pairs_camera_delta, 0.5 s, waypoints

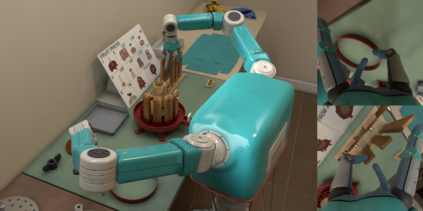R 72 -238 1719, 8 68 73, 91 24 -33, 22, tips 0 -18 123, 96 0 109, 0 17 123, -96 0 109. L -183 255 1229, 34 77 54, -94 26 21, 20, tips 0 17 123, 96 0 108, 0 -16 123, -93 0 111. Base. Camera 1760, 0 -81 -59

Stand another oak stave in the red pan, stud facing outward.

R: position x=+0 y=+17 z=+10 rotation rx=-0.3 ry=-0.2 rz=+0.2 grip=-22 thumb thumb_x=+0 thumb_y=+8 thumb_z=+1 index index_x=+0 index_y=+0 index_z=+0 middle middle_x=+0 middle_y=-10 middle_z=+0 ring ring_x=+0 ring_y=+0 ring_z=+0 | L: position x=+0 y=+0 z=+0 grip=-1 thumb thumb_x=+0 thumb_y=+0 thumb_z=+0 index index_x=+0 index_y=+0 index_z=+0 middle middle_x=+0 middle_y=+0 middle_z=+0 ring ring_x=-4 ring_y=+0 ring_z=-3 | base forward=+0 left=+0 turn_left=+0.0
